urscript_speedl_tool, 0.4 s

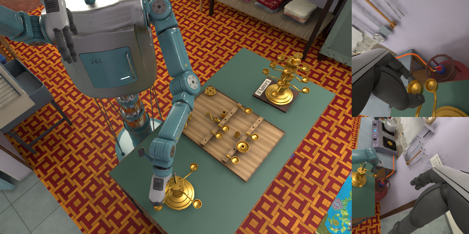R -331 484 579, 0 100 0, 15 0 -99, 96, tips 15 -12 123, 21 106 124, 4 106 125. L -119 930 252, 3 100 0, 19 0 98, 18, tips 16 -22 124, 16 -64 126, 6 -45 63. Base. Camera 1939, -5 84 54, 100 7 0

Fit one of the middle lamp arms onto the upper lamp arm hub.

speedl(in_tool([0.000, 0.000, 0.000, 0.00, 0.00, 0.00]), a=5) # right
rq_move(0) # right
set_thumb([0.000, 0.000, 0.000]) # right
set_index([0.000, 0.000, 0.000]) # right
set_middle([0.000, 0.000, 0.000]) # right
speedl(in_tool([0.000, -0.001, 0.006, 0.00, 0.00, 0.00]), a=5) # left
rq_move(249) # left
set_thumb([0.000, 0.000, 0.000]) # left
set_index([0.000, 0.000, 0.000]) # left
set_middle([0.000, 0.000, 0.000]) # left
set_base([0.000, 0.000, 0.000])
